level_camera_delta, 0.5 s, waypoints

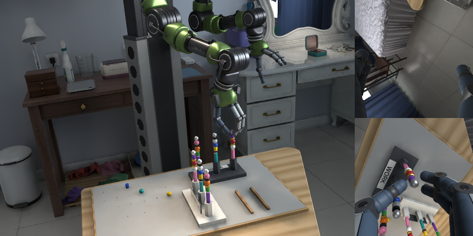R 134 499 1120, 18 97 -15, 75 -23 -62, 20, tips 0 -19 145, 12 18 146, -12 18 146. L 358 424 1516, 38 76 -53, -40 65 64, 126, tips 0 75 145, 12 -74 147, -12 -74 147. Base. Camera 670, -3 37 93, 100 9 0

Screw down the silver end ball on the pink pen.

R499500498500351501501t500500501i500501500m500500500 L500500500500500500500 B500500500
